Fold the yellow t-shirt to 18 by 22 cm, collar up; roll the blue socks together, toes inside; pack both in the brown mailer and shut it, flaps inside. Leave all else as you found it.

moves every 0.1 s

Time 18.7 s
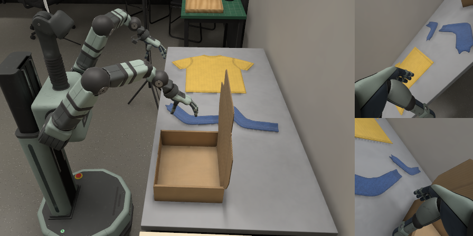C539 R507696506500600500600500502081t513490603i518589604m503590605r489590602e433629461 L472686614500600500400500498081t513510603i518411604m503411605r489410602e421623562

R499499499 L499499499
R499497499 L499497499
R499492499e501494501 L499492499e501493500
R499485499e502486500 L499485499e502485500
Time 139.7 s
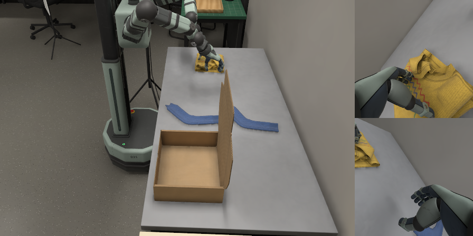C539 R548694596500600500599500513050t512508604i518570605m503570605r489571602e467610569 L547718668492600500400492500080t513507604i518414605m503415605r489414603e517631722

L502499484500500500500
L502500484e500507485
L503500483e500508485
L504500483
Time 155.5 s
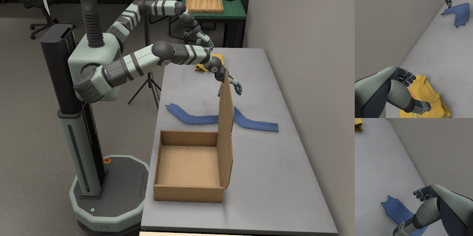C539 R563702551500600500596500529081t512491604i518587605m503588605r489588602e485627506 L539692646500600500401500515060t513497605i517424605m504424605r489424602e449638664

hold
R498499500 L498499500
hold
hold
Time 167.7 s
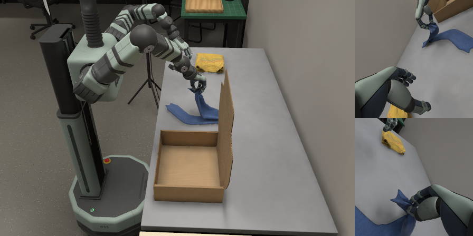C539 R524695547500600500582500557001t514536603i518550605m503549605r489544602e472604486 L507689616500600500412500548060t513497605i517424605m504424605r489424602e435647669

hold
hold
R498495495 L499499499
R498491491501499500500
R497490488
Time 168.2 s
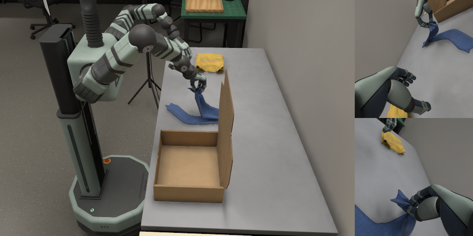C539 R524693545500600500581500558001t514536603i518550605m503549605r489544602e471603484 L507689616500600500412500548060t513497605i517424605m504424605r489424602e435647669

R496490486
R495491487 L499499499
R493494489
R491496491
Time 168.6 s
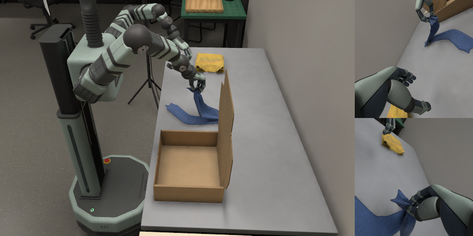C539 R522690540500600501581500558001t514536603i518550605m503549605r489544602e467601479 L507689616500600500412500548060t513497605i517424605m504424605r489424602e435647669

R488499492
R486500493
R485501494
R485502496
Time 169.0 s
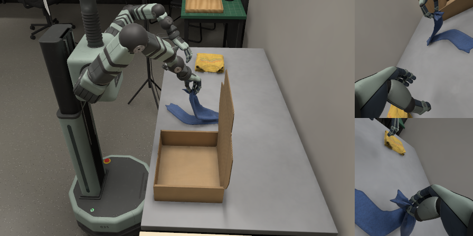C539 R516690537500600500581500558001t514536603i518550605m503549605r489544602e465599476 L507689616500600500412500548060t513497605i517424605m504424605r489424602e435647669

R486502497
R491501498
hold
hold
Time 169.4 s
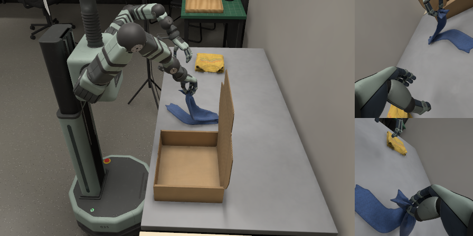C539 R513690537500600500581500558001t514536603i518550605m503549605r489544602e464598475 L507689616500600500412500548060t513497605i517424605m504424605r489424602e435647669

hold
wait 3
R497503500
R496507501
R495510501
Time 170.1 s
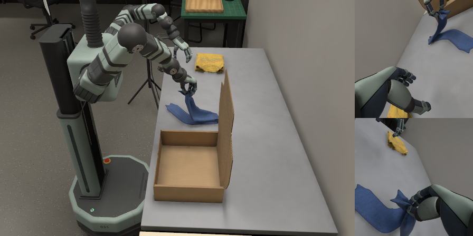C539 R512692537500600500581500558001t514536603i518550605m503549605r489544602e465599476 L507689616500600500412500548060t513497605i517424605m504424605r489424602e435647669

R494510501
R493511502
R492512503500501500500
R492513504
